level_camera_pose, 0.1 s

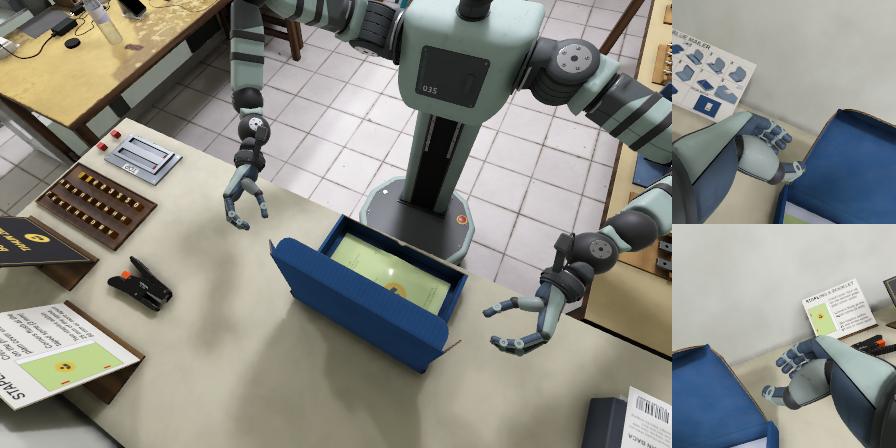R -204 581 338, 51 32 -80, -84 0 -54, 30, tips 13 18 104, 18 60 105, 3 61 106, -11 61 103. L 223 582 119, -95 31 -6, -6 1 100, 30, tips 12 -18 105, 17 -61 105, 3 -61 105, -11 -61 102. Base. Camera 1606, -6 87 48, 100 6 0
R449645335551532420416500446030t500500500i500500500m500500500r500500500 L556645280405531494494501600030t500500500i500500500m500500500r500500500 B500500500

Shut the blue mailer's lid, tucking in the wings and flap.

R450645334551533420416500446030 L557646279405531494494500600030 B494542472
